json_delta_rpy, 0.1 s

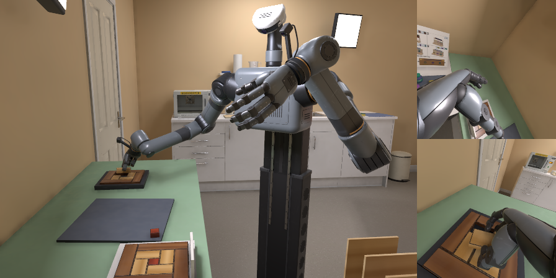R 289 -689 66, 33 -26 -91, -68 -73 -4, 20, tips 17 21 108, 26 70 110, 6 45 63, -13 42 57. L 585 180 469, 25 -86 -44, -84 -42 35, 96, tips 17 13 122, 29 -106 123, 6 -107 125, -18 -107 121. Base. Camera 1163 552 524, -77 -61 -20, -62 78 0

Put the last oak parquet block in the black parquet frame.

{"right": {"position": {"x": -3.6, "y": -11.9, "z": -3.7}, "rotation": {"roll": 1.1, "pitch": 0.9, "yaw": -3.0}, "grip": 0.05}}
